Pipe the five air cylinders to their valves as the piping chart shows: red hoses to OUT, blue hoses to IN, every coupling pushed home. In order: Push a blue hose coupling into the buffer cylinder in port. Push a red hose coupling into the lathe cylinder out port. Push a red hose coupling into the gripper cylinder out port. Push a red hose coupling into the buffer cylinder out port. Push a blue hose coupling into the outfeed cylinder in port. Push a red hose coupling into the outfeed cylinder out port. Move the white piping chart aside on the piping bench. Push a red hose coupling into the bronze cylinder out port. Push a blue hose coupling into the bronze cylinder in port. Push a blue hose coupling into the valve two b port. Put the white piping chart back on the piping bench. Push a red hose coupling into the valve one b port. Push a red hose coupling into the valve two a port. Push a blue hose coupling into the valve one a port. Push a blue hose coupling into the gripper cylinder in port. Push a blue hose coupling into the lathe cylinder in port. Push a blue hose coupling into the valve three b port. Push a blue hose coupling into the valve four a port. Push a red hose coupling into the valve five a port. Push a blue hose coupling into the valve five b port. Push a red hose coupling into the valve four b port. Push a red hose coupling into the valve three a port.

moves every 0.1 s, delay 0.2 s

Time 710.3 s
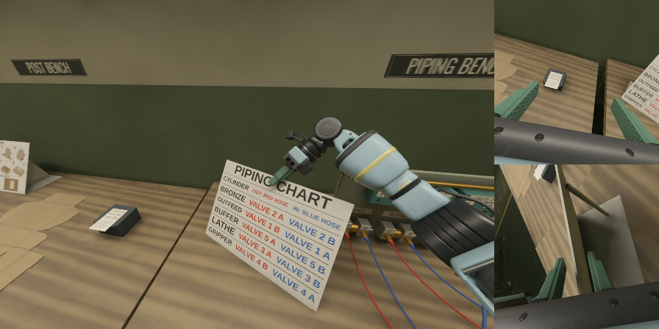C529 R520576357434575492548550572034e592560298 L372538301509554584599500490110e370522180

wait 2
R503497500
R509490501
R514482502501500499500
R515475502505500497500
R511474501510500494500
R503480500513500491500
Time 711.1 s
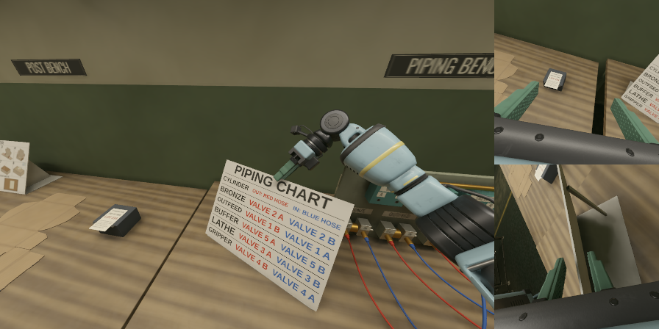C529 R525569358435576494549547574034e594556297 L372538301509554584599500490110e370522179

R495487499513500491500
R491490499514500491500
R490492500514500491500
R491491499513500491500
R492493499511500492500
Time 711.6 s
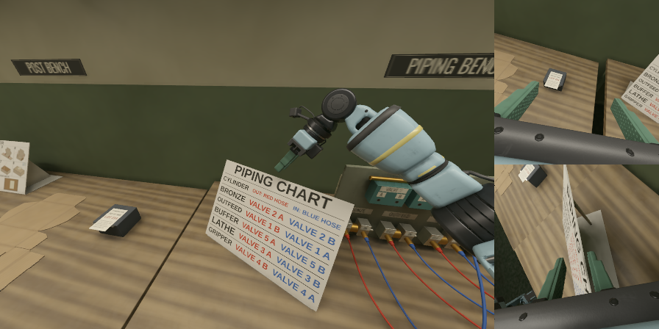C529 R523561358449585515554518582034e596550297 L372538301509554584599500490110e370522180

R493494499509500494500e500490500
R495496500506500496500
hold
hold
R500500500500500500500
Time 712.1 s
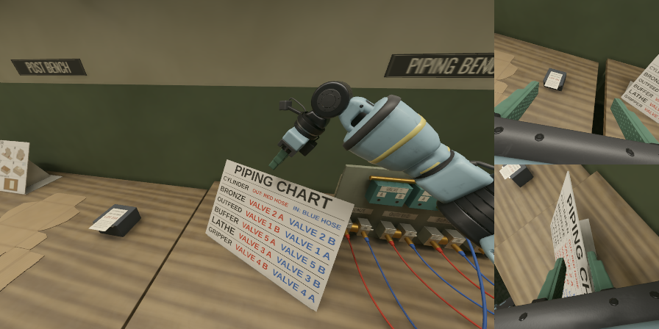C529 R520558357458586527555501583034e596546297 L372538301509554584599500490110e370522180

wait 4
R499501500
hold
hold
hold
B500499500
B498496498
B495490495
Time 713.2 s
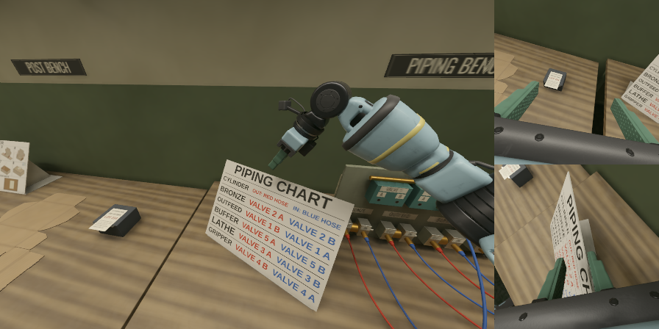C529 R520558357458586527555501583034e596546297 L372538301509554584599500490110e370522179

B492484491
B490479488
B487475486
B485471485
B484468483
